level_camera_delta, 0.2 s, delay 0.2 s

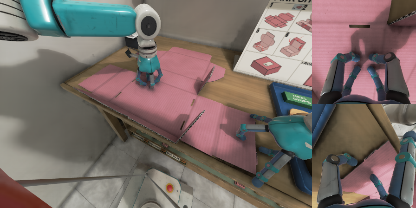R 261 294 94, -23 97 12, -85 -25 46, 43, tips 0 -28 111, 96 0 109, 0 28 111, -96 0 108. L -27 295 356, 0 100 2, -28 -2 96, 31, tips 0 23 120, 21 0 120, 0 -21 119, -21 0 120. Base. Head 22 51. Camera 306, 0 78 63, 100 0 0

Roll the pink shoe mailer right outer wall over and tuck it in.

R497504503500500501501t500500500i500500499m500501500r501500501 L500517496497501500513t500505503i508500503m500492503r492500503 B500500500 E499500
